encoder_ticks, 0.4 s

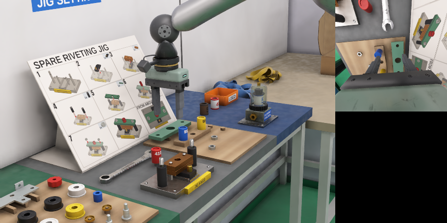R joints -24 47 10 70 -8 63 -56, 601 311 92, 0 0 -100, 100 -1 0, 62. Torso joints 514. Camera -113 1349 495, 54 -78 -30, -83 -56 -4
1778,2587,2156,2846,1957,2766,1416,62,514

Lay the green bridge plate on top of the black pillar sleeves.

1817,2615,2140,2850,1964,2731,1363,62,514
